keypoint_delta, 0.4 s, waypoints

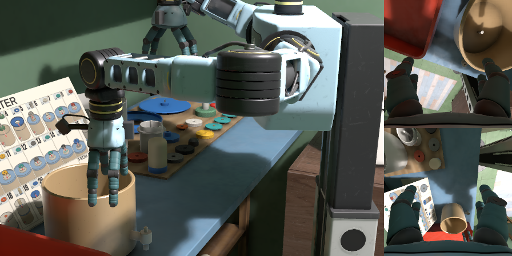R -54 303 1473, 0 100 0, 85 0 -52, 112, tips 19 -66 131, 19 66 131, -19 66 131, -19 -66 131. L -151 449 1025, 0 100 0, 3 0 100, 112, tips 19 70 129, 19 -70 129, -19 -70 129, -19 70 129. Base. Camera 640, 0 31 95, 100 -1 0

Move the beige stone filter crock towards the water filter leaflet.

R500500501500500499500500499i500500500m500500500r500500500 L500500500t500500500i500500500m500500500r500500500 B508485495
